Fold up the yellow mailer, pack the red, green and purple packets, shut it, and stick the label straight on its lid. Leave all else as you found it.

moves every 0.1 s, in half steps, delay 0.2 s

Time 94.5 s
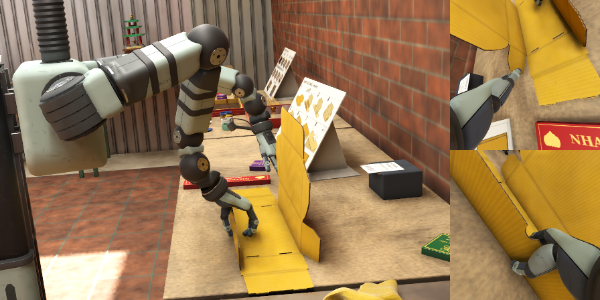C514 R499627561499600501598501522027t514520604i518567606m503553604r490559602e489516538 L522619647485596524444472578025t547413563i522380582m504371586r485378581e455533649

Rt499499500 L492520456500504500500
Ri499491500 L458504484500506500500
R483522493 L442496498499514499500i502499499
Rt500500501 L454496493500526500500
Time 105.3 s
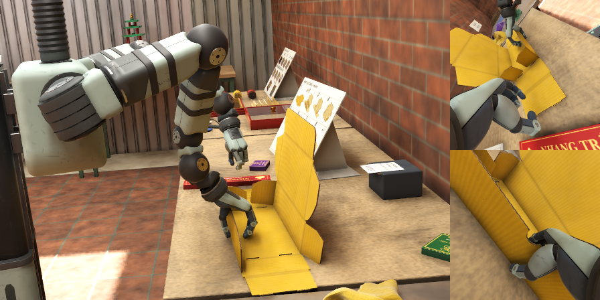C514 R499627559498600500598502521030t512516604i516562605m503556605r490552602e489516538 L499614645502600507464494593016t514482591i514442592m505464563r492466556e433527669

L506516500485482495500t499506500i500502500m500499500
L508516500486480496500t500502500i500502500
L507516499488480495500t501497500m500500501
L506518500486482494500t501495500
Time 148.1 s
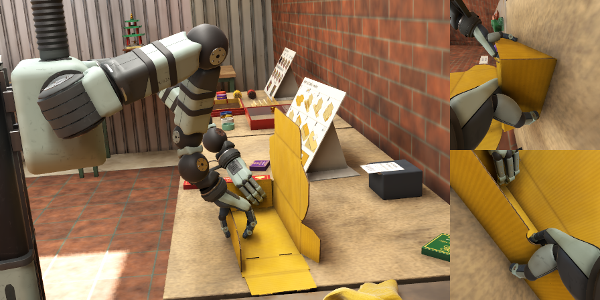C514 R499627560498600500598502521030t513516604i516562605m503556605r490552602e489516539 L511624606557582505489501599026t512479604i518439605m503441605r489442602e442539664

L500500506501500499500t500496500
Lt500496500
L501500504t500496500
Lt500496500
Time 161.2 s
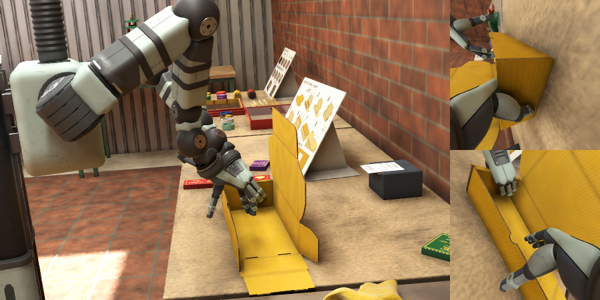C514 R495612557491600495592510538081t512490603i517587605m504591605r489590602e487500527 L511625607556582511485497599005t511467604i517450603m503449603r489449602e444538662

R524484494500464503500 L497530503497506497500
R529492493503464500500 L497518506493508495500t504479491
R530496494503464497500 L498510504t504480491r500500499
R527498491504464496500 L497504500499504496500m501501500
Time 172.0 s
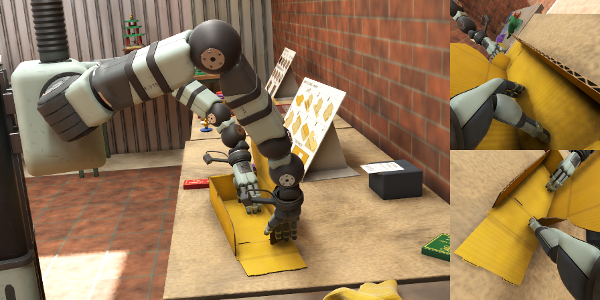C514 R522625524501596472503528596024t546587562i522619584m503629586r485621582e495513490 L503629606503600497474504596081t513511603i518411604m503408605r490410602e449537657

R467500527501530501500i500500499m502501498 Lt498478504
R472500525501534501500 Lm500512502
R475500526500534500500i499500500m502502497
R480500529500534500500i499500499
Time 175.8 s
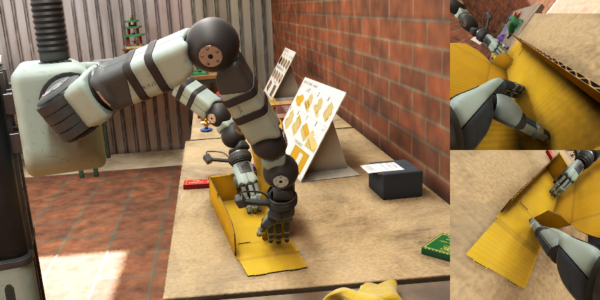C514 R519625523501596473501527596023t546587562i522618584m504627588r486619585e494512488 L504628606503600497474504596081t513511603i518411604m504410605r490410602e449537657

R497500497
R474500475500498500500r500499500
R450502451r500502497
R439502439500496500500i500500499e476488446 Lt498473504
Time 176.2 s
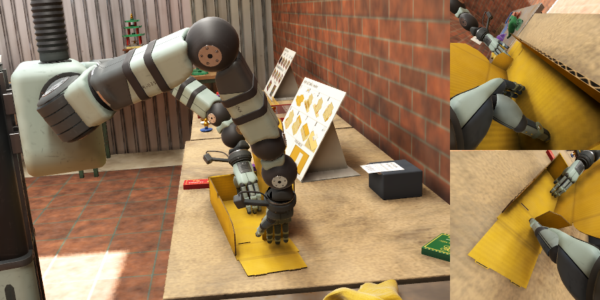C514 R518625521501596472500528596023t546587562i522619584m504627589r486619585e494512488 L504628606503600497474504596081t513510603i518411604m504411605r490410602e449537657

R436502442
R430502464500504500500
R424500488499510501500i500503496 Lt498475504
R422498497499512501500
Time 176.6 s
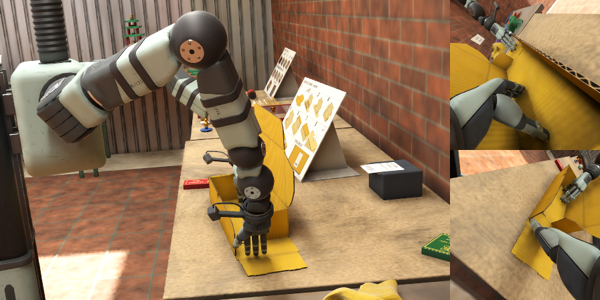C514 R504625509502596473499527596022t546587562i522617586m504627589r486619586e489509478 L504628606503600497474504596081t512510603i518411604m504411605r490410602e449537657

R425498503500512500500 Lt498476504m500516502
R441500524500510500500 Lt498477504
R467500544 Lt498478503m500515502
R509500540499494501500 Lt499479503
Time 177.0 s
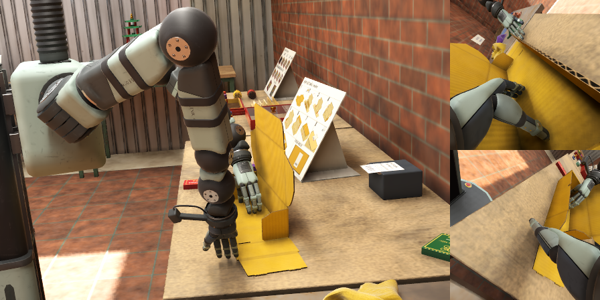C514 R487625508500596473508527596022t546587562i522618585m504627589r486619586e486507472 L504628606503600496474504596081t512509604i518411604m503412605r490410602e449537657

R548502527499484501500 Lt499479503
R565502525501478501500 Lt499479503
R567502529500476500500r499503496 Lm500514501
R563502534500476500500r498504495 Lt499480503m500513501
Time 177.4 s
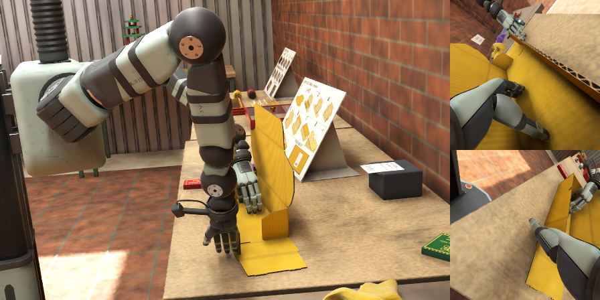C514 R491625516501596472501528596022t546587562i522618585m504627589r487619586e489507478 L504628606503600497474504596081t512510603i518411604m503412606r490410602e449537657

R560500540500476500500r497504494e517510536
R552500542498474504500r497504494
R542500546497472508500m499502497r498503495 Lm500512502
R534498553497472511500m498503496r500499500 Lt499480504m500511502
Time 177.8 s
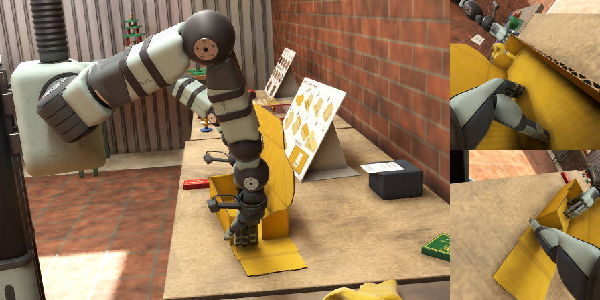C514 R505625523506596473482528594022t546587562i522618585m505626589r485620585e493509487 L504628606503600497474504596081t512510603i518411604m503412605r490410602e449537657

R523498555495474512500
R497500554495480510500m498504494r501499500
R476500548498490504500m499504494r500504495 Lt499481503m499510502
R479498530499496501500i501504495m500503496 Lt499482503
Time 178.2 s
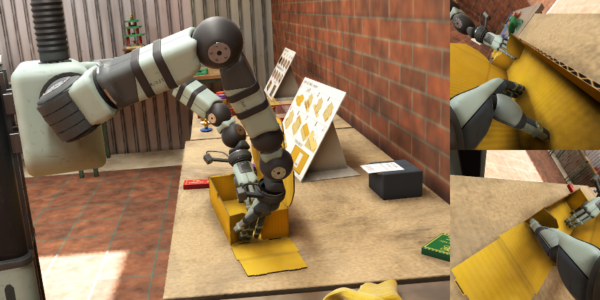C514 R511625534504596471461528587022t546587562i522617585m504626589r486617587e496512500 L504628606503600497474504596081t512510603i518411604m504412605r490410602e449537657

R489498512t501500500
Ri502504494m501500499 Lt500482503m498509502
Rt499502498i502504494 Lm498508502
Rt497503497i502504494
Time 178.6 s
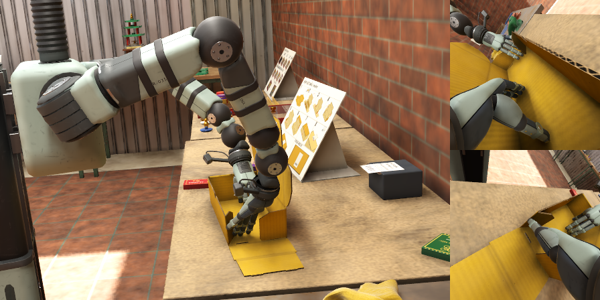C514 R507625539503595470457529586024t549585564i522618585m503627589r486619585e496512506 L504628606503600497474504597081t512511603i518411604m504413605r490410602e449537657

Rt498503497i501503494m500501499 Lm498507502
Ri501503494m500504495 Lt501482504
R500496503i501503494m500504494 Lm498506502
R508474490t498503497i501503494r500499500 Lt501483503m497506502
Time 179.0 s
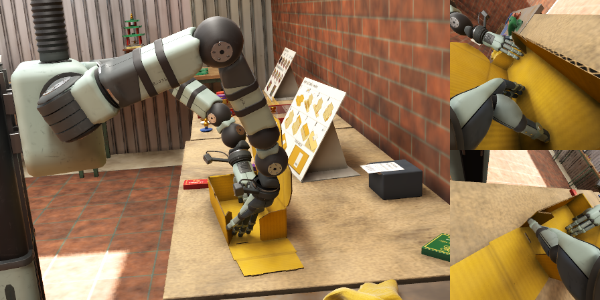C514 R507625539504595470457529586024t549586564i522619583m504625590r486619585e496512506 L504628606503600497474504597081t512510603i518411604m504413605r490410602e449537657

R517448477501502499500t498503496i502502494m500503496r500502497 Lt501484503
R512442462502510496500t497502498i502503493m500500499 Lm497505502
R499452455503516494500t498500501 Lt501485503
R488468454503522492500t500499502i501501496m500500499 Lt501486503
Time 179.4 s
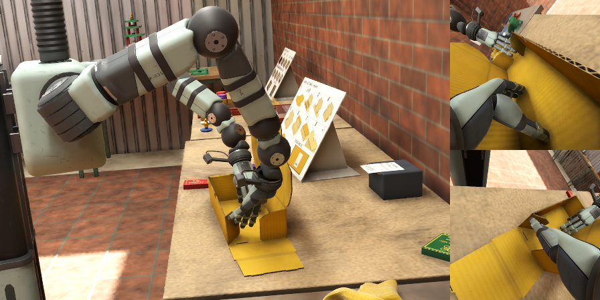C514 R509617536504596471459528586023t547588561i523621580m504627588r486618587e494507503 L503628606503600497474504597081t512510603i518411604m504412606r490410602e449537657

R480482456503526489500i500501497m500504495 Lt501487503m497505502
R484486450503522492500i499499502
R493486442503516494500t501500500i499499505m500504495 Lt502488503m497504502
R503486435500510497500i499498505 Lt502489502m497503501
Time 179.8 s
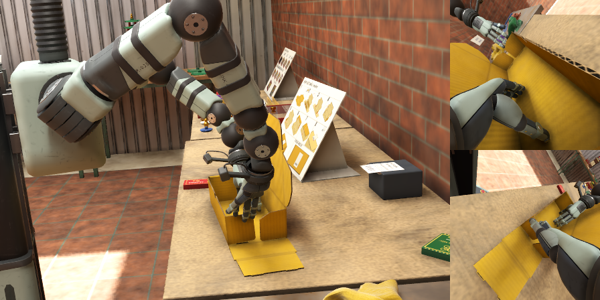C514 R506611525506596473476528593024t546588562i524623575m504625590r486619586e488499491 L503628606503600496475504597081t512510603i518411604m504412606r490410602e449537657

R510488434e474492453
R509492459t501500500i500499502
R505498488t500499500i500499502 Lm497502501
Lm497501501
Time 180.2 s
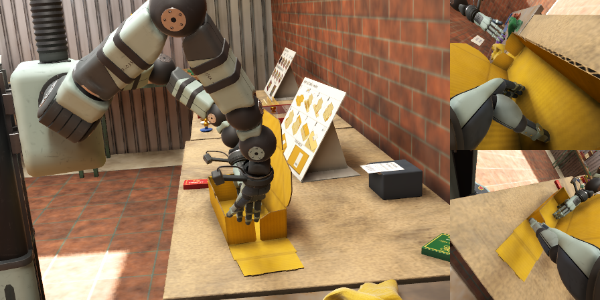C514 R507608511506596473482528595023t547587562i523621580m504626589r486619585e482496479 L503628606503600497475504597081t512511603i518411604m504413606r490410602e449537657

Rt498501500 Lt503489503m496501501
R503500503500500500500t498501500 Lm496501501
R501500501 Lm496500501
Rt501500500
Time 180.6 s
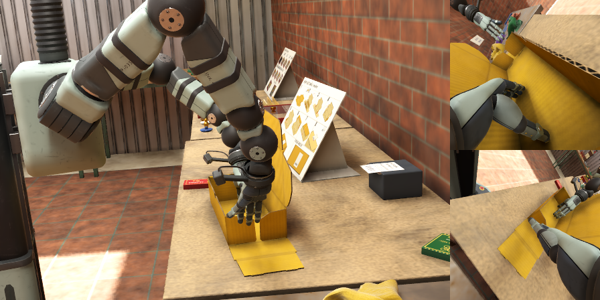C514 R507608511506596473482528594023t548587562i523620582m504626589r486619585e482496478 L503628606503600497475504597081t512510603i518411604m504412605r490410602e449537657

Rt501500500
Lm496499501
Rt499500500
Lt504490502m496498501
hold
Rt505497502i499498502m500502498r500499500 Lm496498501
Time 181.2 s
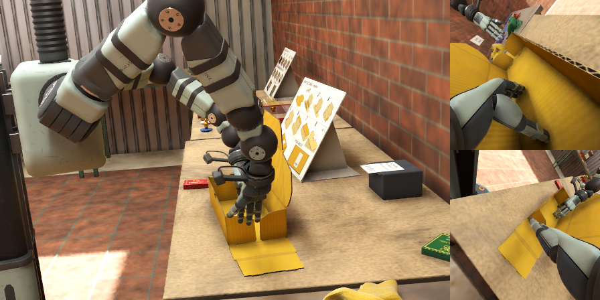C514 R507607511506596473482528594023t547587562i523620582m504626589r486619585e481496478 L503628606503600497475504597081t512510603i518411604m504412605r490410602e449537657

Rt518480513i496491510m499476514r500491507 Lm496498501
Rt516455528i493480517m499433511r502452515 Lt503491502m496498501
Rt493433538i492473518m501416480r505424491
Rt455424529i494478512m502441461r505431463
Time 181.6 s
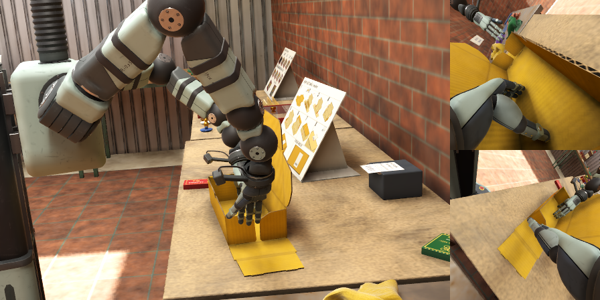C514 R507607511506596473482528594024t550585563i522619583m504626590r486617587e482496478 L504628606503600497475504597081t512510603i518411604m503411606r490410602e449537657

Rt455445515i497488506r499467458 Lm497498500
Rt469469501r500492476 Lt503492502
Rt489486497m501499494r501499493
Rt492494498m500500496r501500495 Lt503493502
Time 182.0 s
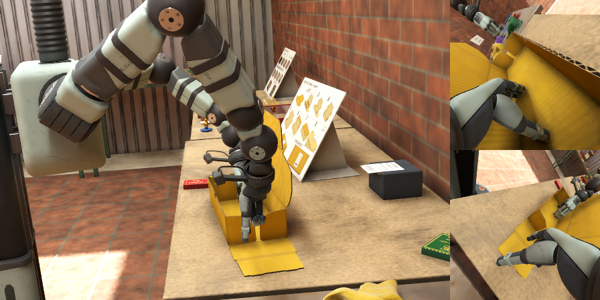C514 R507607511506596473482528594049t528502606i513591603m505537569r490534566e482496478 L504628606503600497475504597081t513510603i518411604m503411606r490410602e449537657

Rm500500497
R503502503500502500500t496505501i500494502
R507506502507508499500t499509500i500490499
R510512502513514499500t500511495i500488494
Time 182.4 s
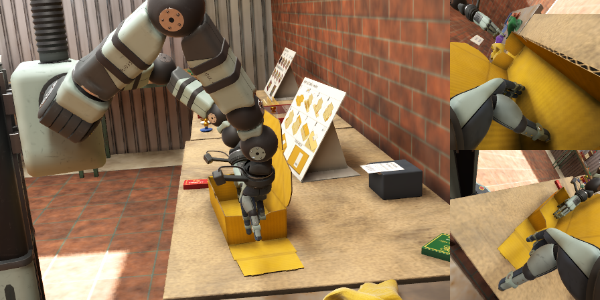C514 R507608511506596473482528594061t514490603i513589604m505537563r491534556e482496478 L504628606503600497475504597081t513510603i518411604m503411605r490410602e450537656

R513516502514518498500t500511490i500489489
R513514502514520498500t500510487i500491488 Lt503493501m498498500
R513514502514520498500t500510491i500491493
R513514502514518498500t501510495i501491497 Lt503493501
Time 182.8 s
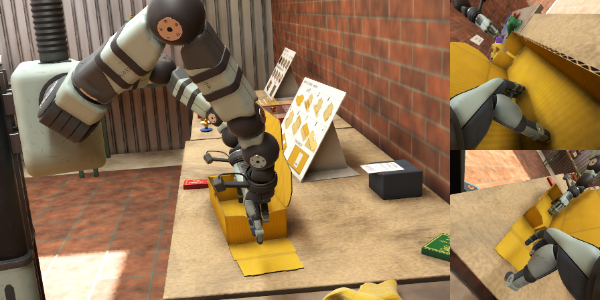C514 R509609511505598479490522597043t513501602i513576601m505537563r492534556e482499473 L504628606503600497475504597081t513511603i518411604m503410605r490410602e450537656

R513514502514518498500t501511498i501490499 Lt502494501
R511514503516518499500t501510500i501490500 Lm499499501
R513516502516520499500t501509500i501495500 Lt502495500m499500501
R514514504514520498500t500504500i500499500 Lt502496500
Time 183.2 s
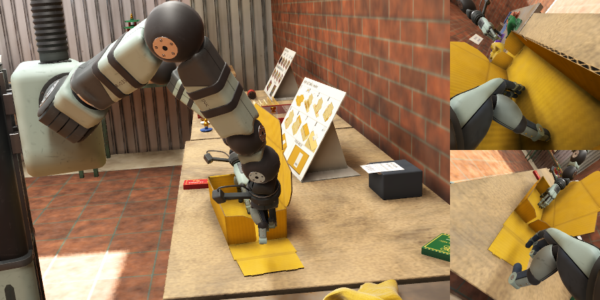C514 R512613511504599491506509599022t514515591i514562592m505537563r492534556e481505466 L504628606503600498474503597081t513510603i518411604m503409605r490410602e450537656

R513514502514518498500t499497499i500497499m500500499r500500499
R513514502516518497500t499495500i500498500m501500500r500499500
R511516503516518497500t500499500i500498500m501500500r500499500 Lm499501502
R513516502514520498500t501503500m500500501r500500501
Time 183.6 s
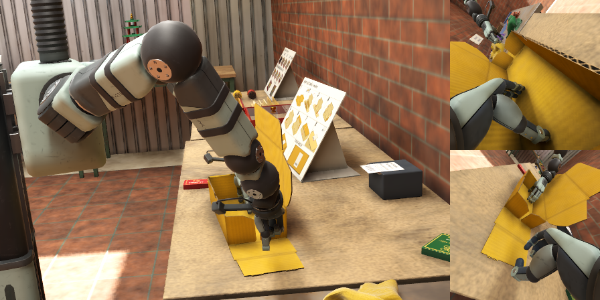C514 R514616512504600502521498598012t514522591i514557591m505537562r492534555e480512459 L504628606503600498474503597081t513511602i518411604m503409605r490410602e450537656

R511520501514518498500t501505500r500501500
R511522501514516498500t500502499i500497499m499500500 Lt501496500
R510526496510514499500t500505498i501493497m500500497r500500498 Lm499501501
R509528495507512499500t500501500i500500501m500500499r500499500 Lm499502501
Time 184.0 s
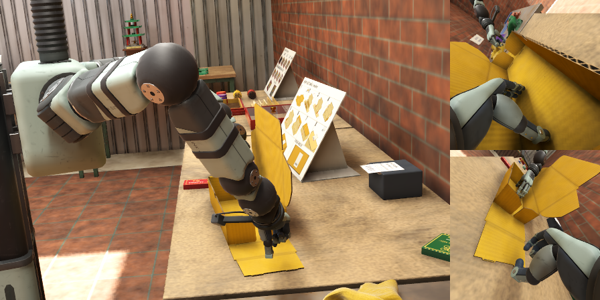C514 R517620513507599512534486593011t514522591i514555592m505537563r492534556e478520454 L504628606503600497474504597081t514511602i518411604m503409606r490410602e450537656

R505530493507508499500i499502501m500500501r500500501 Lt501495501
R503530492r500500501
R502518496 Lt501494502
R500506500i500501500 Lm499502501
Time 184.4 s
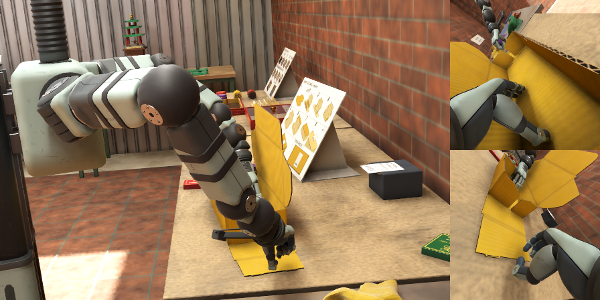C514 R519626511509598519542479588007t514525590i515553591m505536561r492533555e478527452 L504628606503600497474504597081t513511601i518411604m503409605r490410602e449537657

Lt501493502
hold
Lm499502501
R501502501 Lt501492502
R500506503
R500508503
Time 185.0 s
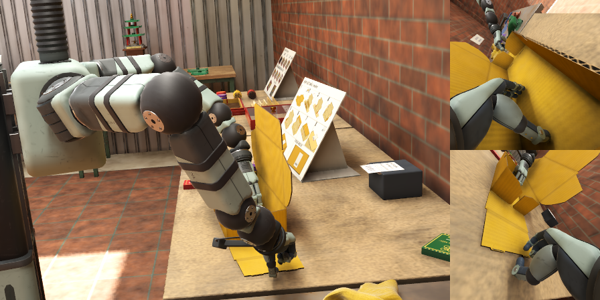C514 R519628510509598519542479588009t514524590i515555592m505536562r492534556e479529453 L504628606503600497474504597081t513511602i518411604m503410605r490410602e450537656

R501508501
R500510503
R500510503
R501508501
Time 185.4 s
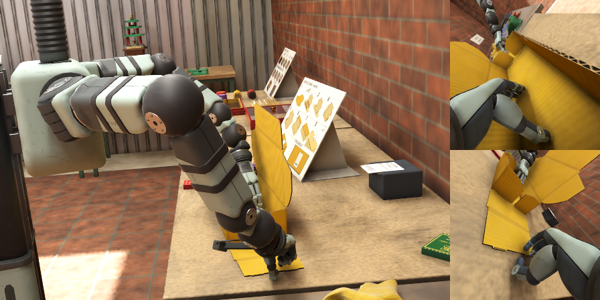C514 R519630510509598519542479588009t514524590i515555592m505536562r492534556e479530453 L504628606503600497474503597081t513511602i518411604m503410605r490410602e450537656

R500500503
Lm499503501
R501500501 Lt501493501
hold
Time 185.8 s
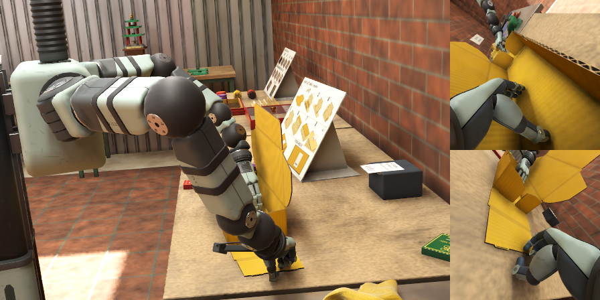C514 R519631511509598519542479588009t514524590i515555592m505536562r492534556e480531454 L504628606503600497474503597081t513511602i518411604m503410605r490410602e450537656

Lm500503501
hold
Lt501494501
R500500503
R500500506
R500500508 Lm499504502
R498500510
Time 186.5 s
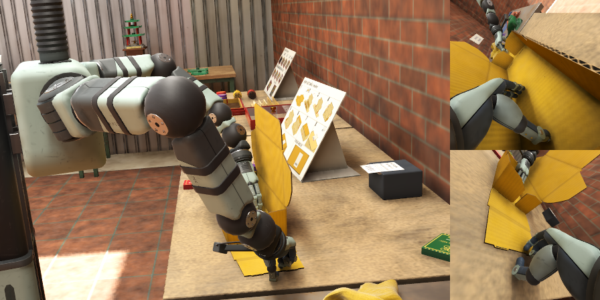C514 R519631511509598519542479588009t514524590i515555592m505536562r492534556e480531454 L504628606503600498474503597081t514511602i518411604m503410605r490410602e450537656

R498500510
R500500508
R500500508
R500500508 Lm499505502
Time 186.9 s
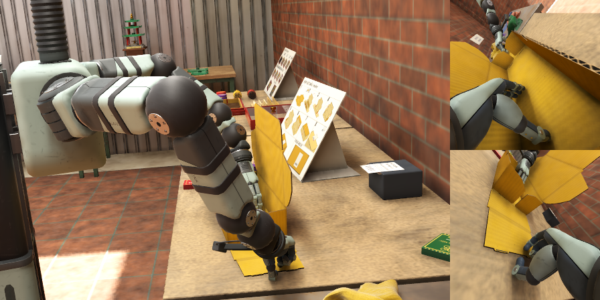C514 R519631512509598519542479588009t514524590i515555592m505536562r492534556e480531454 L504628606503600497474503597081t513511602i518411604m503410605r490410602e450537656

R500500508
R500500508 Lt500493502
R500500508
R500500508
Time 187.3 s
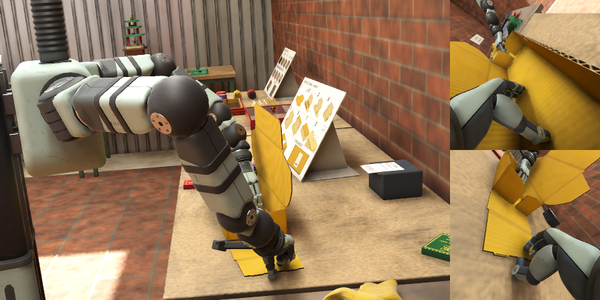C514 R518631513509598519542479588009t514524590i515555592m505536562r492534556e481531455 L504628606503600497474503597081t513511602i518411604m503410605r490410602e450537656

R499500511
R499502511
R501500501t502501500 Lm500504501
Lm500503501
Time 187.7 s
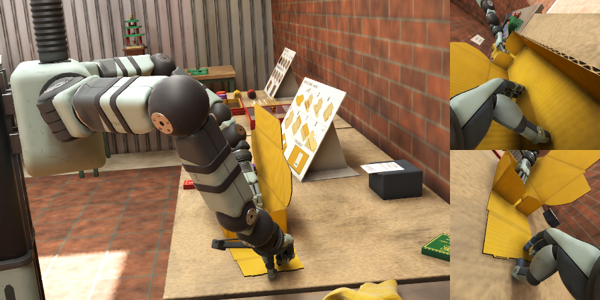C514 R518631514509598519542479588010t513523591i515555592m505536562r492534556e481531455 L504628606503600497474504596081t513512602i518411604m503411605r490410602e449537657

hold
Rt502502500 L490532507m500503501
Rt502502499
Lt501493501
Rt502503499 Lm500503502
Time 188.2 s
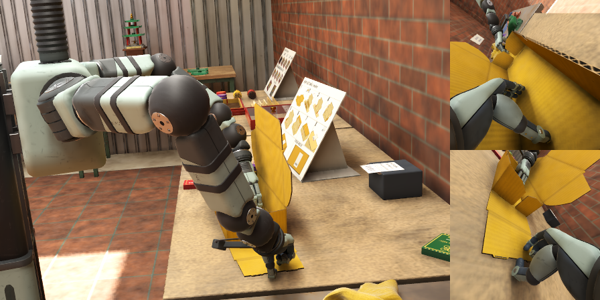C514 R518631514509598519542479588010t514523591i515555592m505536562r492534556e481531455 L504628606503600497474503596081t513512602i518411604m503411605r490410602e450537656

hold
Lt500494501
hold
R500502508
R496502514499500501500
R496500517 Lm500504502
R498498515t504504499
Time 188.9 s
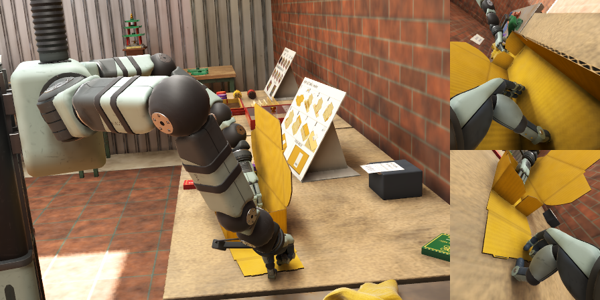C514 R518631514509598519542479588010t514523590i515555592m505536562r492534556e481531455 L504628606503600497474504596081t513511602i518411604m503410605r490410602e449537657

R498492515
R498486515t505505499 Lm500504501
R498480515t506506498
R498472515t506508497
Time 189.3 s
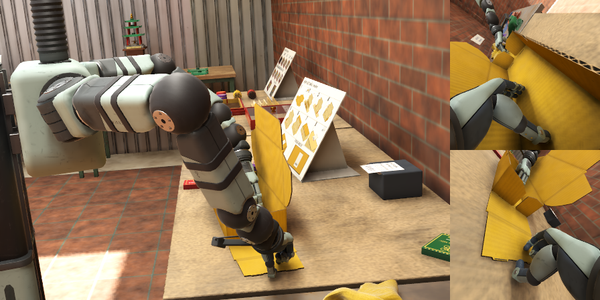C514 R518630515509598518542480589012t512521592i515555592m505536562r492534556e482530456 L504628606503600497474504596081t513512602i518411604m504411605r490410602e449537657

R496466522
R494460529t507510496 Lm500503502
R494456538t507510495
R492460545t508511495
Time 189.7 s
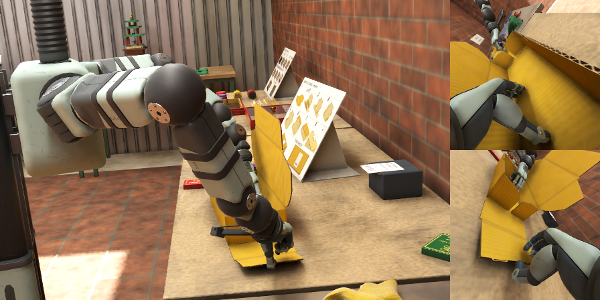C514 R518625515509598518542480588013t512520592i515555592m505536562r492534556e480526455 L504628606503600497474504596081t513512602i518411604m504411605r490410602e449537657

R492468553
R491478559t507508499
R491488556 L491534505
R492496553t502500503
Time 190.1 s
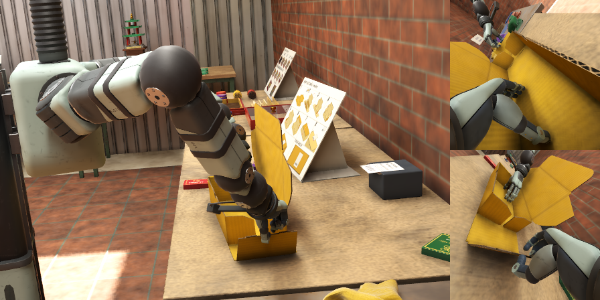C514 R517615524509598518542479588004t517529586i515555592m505536562r492534556e479520456 L504628606503600497474504596081t513512602i518411604m503410605r490410602e449537657

R492502548t501497503
R494506544t500496503
R494506535t499495503
R496506525t499494503 Lm499504501
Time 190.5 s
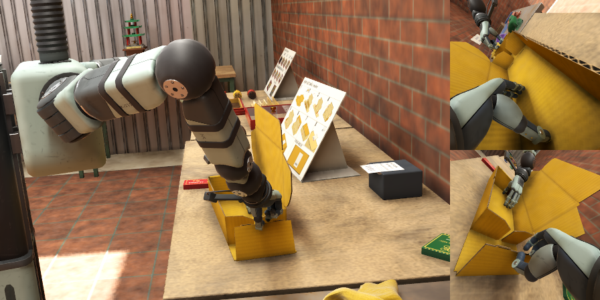C514 R515614535509598518542480588003t519530588i515555592m505536562r492534556e484518462 L504628606503600497474504596081t514511602i518411604m504410605r490410602e449537657

R498504515t498494502
Rt497495502
Rt497496502
Rt497496502
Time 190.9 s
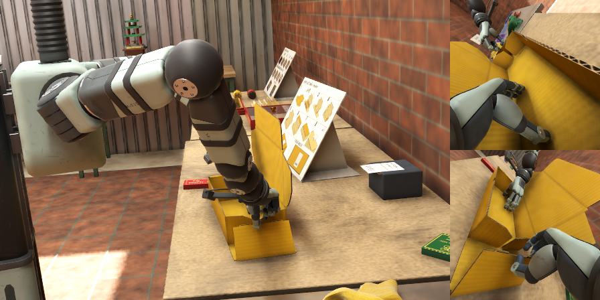C514 R514615539509598518542480588007t518526590i515555592m505536562r492534556e487519466 L504628606503600497474504596081t513512602i518411604m504410605r490410602e450537656

R505502488t497496502
R507498469e482502474
R509496457e472502460
R510498451 Lt499493501
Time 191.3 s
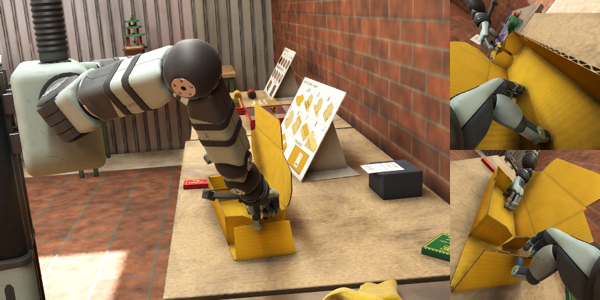C514 R514615538509598518542480588011t514522591i515555592m505536563r492534556e487519465 L504628606503600497474503596081t513512602i518411604m503410605r490410602e450537656

R510502448t500501499
R510508448
R509510454t501502499
R508508464t501502499
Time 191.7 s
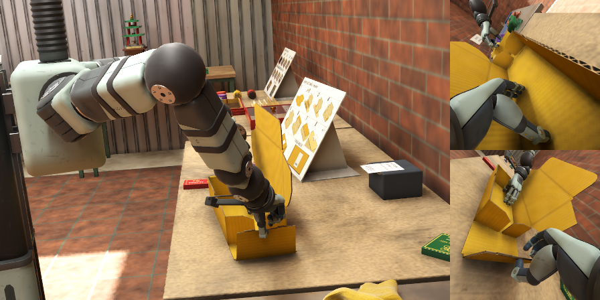C514 R516614526509598519542479588011t513522591i515555592m505536562r492534556e481519457 L504628606503600497474503596081t513512602i518411604m503410605r490410602e450537656

R502496479497490500500
R497480494493476501500
R494470505491468502500
R494468508491466502500
